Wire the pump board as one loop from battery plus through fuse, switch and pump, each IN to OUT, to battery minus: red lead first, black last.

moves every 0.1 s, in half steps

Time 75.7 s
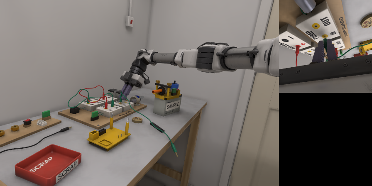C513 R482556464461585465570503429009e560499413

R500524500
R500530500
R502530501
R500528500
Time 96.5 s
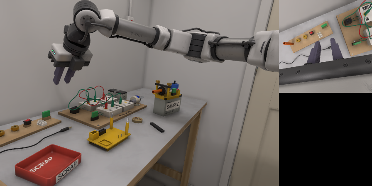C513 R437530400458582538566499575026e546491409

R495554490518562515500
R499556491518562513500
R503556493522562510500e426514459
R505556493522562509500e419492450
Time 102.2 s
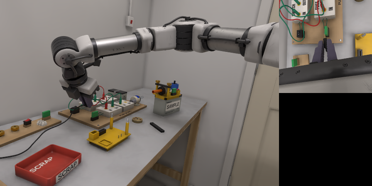C513 R458549413511582557592513464009e538482405

R563488565463518524500
R561490566463518524500
R558488567463518524500
R557492569463518524500
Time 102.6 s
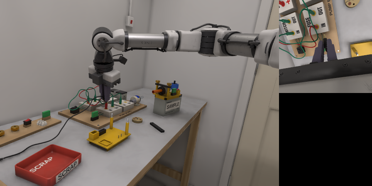C513 R471546427501595532584517448009e561485413

R554494572463518524500
R551496573463518524500
R546498577463518524500
R540500580463518524500
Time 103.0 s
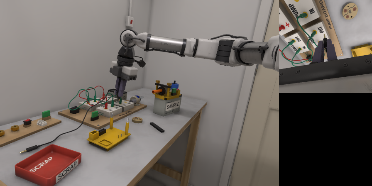C513 R482545443486599506573514433009e578492415

R531502582465518525500
R523502586465518525500
R514506587465518525500
R506510586465516523500
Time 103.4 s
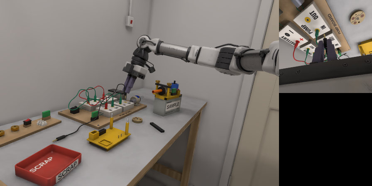C513 R487546460467593483562507422009e578499415

R502518574471514519500
R503524559477512515500
R504522536486508510500
R502516518494504504500
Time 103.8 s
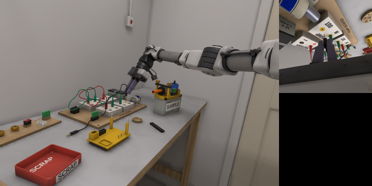C513 R488550472455584470555499416009e562500413

hold
hold
hold
hold
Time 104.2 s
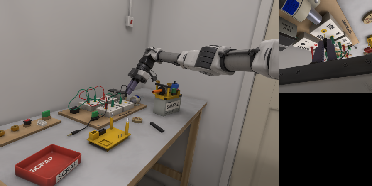C513 R488551473455584470555499416009e560500412

hold
R500504500
R500508500
R500510500
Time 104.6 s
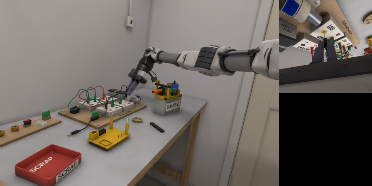C513 R488552473455584470554499416009e560501412

R500508500
R500510500
R500512500
R500514500
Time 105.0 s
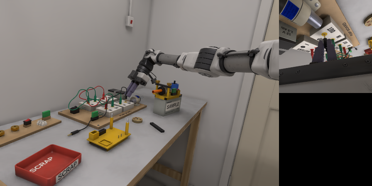C513 R488554473455584470555499416010e560501412

R498514499
R500512500
hold
hold
R500514500
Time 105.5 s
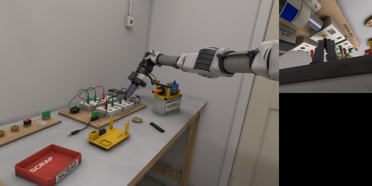C513 R488555473454584470555500416009e559502412

R500524500
R500530500
R500530500
R500528500
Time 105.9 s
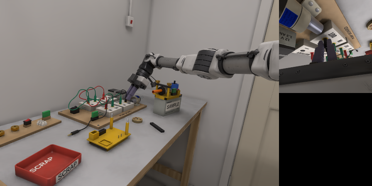C513 R488558473454583470554500416010e558503412

hold
hold
R500510500
R500498500
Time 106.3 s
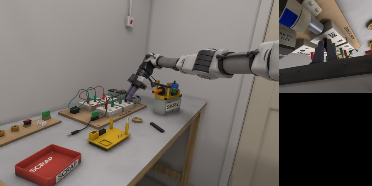C513 R488558473454583470555500416009e558503412

R500496500
hold
hold
R500498500500500500514
hold
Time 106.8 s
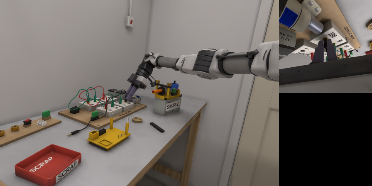C513 R488558473455584470554499416009e559503412

hold
hold
hold
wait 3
R505492504
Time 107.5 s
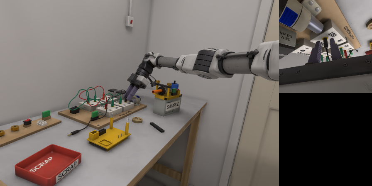C513 R488558473454584470554499416023e559503412

R510482508500500500503
R517462511
R521444512
R522422510501496498500
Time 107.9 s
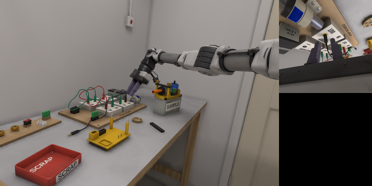C513 R491551475455584470554499416026e560499412

R517410500501490496500
R518408481507476494500
R522416464511462489500
R525428452514448486500
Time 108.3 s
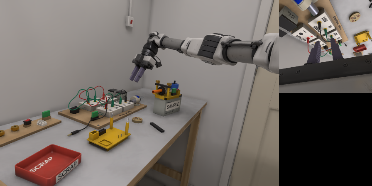C513 R495532472463587467567500426026e562490413

R520440441516440485500
R518450436518438486500
R512452434519438488500
R507456432521438491500e539450498
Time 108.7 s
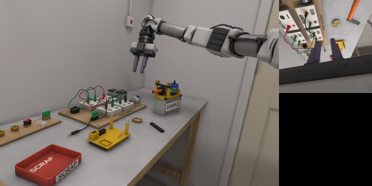C513 R499520459487594469592500461026e569483414

R499462429522438493500e539430493
R494470427522438498500e535430492
R487476427522438500500
R481484426521438501500
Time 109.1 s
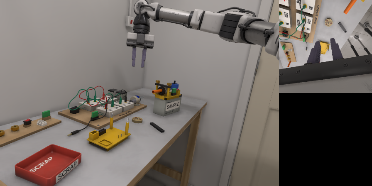C513 R498514444501599483600500506026e577470413

R474488428522438504500
R468494428522438509500
R463498428520440510500
R460506429519440512500
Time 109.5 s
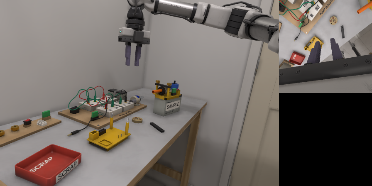C513 R491512429500600500587500549026e580467412

R455512432518438515500
R452520435515438516500
R448524435514438518500
R446532439512438519500
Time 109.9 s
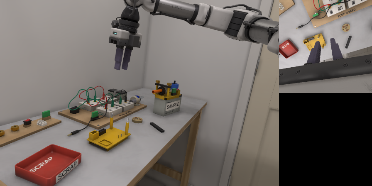C513 R482516415486599510557500582026e580470413

R445538443509438523500
R442546450506440524500
R442550456506440524500
R443556463503438525500
